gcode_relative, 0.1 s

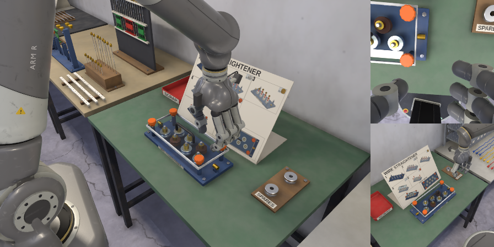R 516 102 217, 0 0 -100, 20 -98 0, 53, tips 0 -43 176, 30 33 178, 0 33 178, -30 33 178. Base. Camera 161 -420 725, 37 71 -60, 88 -48 -4

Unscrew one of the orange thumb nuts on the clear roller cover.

G91 G1 X-1.4 Y7.9 Z-4.7 A-0.1 B0.2 C-9.6 S45.5
M100 (thumb) 0.0 -5.7 0.0
M100 (index) 0.0 -0.9 0.0
M100 (middle) 0.0 -0.9 0.0
M100 (ring) 0.0 -0.9 -0.1
